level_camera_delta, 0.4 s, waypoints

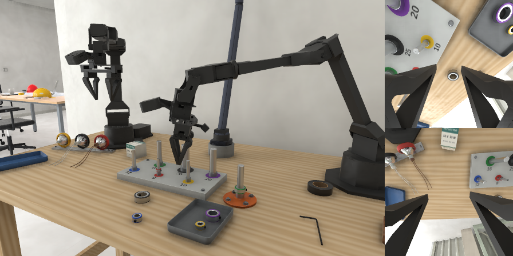R -289 86 863, -2 100 0, 88 2 -48, 66. L -36 217 641, -18 98 1, -5 0 -100, 39. Camera 326, 0 22 98, 100 1 0

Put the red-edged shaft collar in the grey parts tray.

R500500500500500500500 L446499584502500511500
